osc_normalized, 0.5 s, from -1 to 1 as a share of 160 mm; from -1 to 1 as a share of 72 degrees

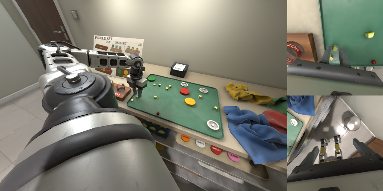R 372 -156 316, 0 0 -100, 0 -100 0, 110. L 259 503 36, 0 0 -100, 42 -91 0, 27. Base. Head 63 42. Camera 79 74 440, 34 66 -67, 89 -46 0

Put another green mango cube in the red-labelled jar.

[0.000, 0.000, 0.000, 0.000, 0.000, 0.000, -1.00, -0.002, 0.000, -0.081, 0.000, 0.000, 0.000, 0.51, 0.000, 0.000, 0.000, 0.000, 0.000]
